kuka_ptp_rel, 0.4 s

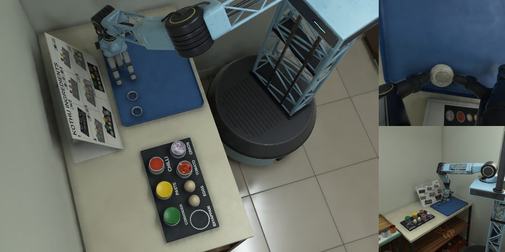R joints -1 94 -51 81 -94 -51 22, 643 -373 14, -4 0 -100, 21 98 -1, 49, tips 0 -37 161, 30 125 157, 0 35 161, -30 125 157. Torso joints 826. Camera 1029 518 1702, -25 -26 -93, -81 59 6

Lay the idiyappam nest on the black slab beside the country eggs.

PTP_REL {A1 0.08, A2 0.24, A3 0.07, A4 -0.30, A5 0.01, A6 0.07, A7 0.14}
GRIP(48.4)
SET_thumb({thumb_x 0.0, thumb_y -8.4, thumb_z 10.4})
SET_index({index_x 0.0, index_y -7.0, index_z 6.1})
SET_middle({middle_x 0.0, middle_y -2.1, middle_z 1.4})
SET_ring({ring_x 0.0, ring_y -7.1, ring_z 6.1})
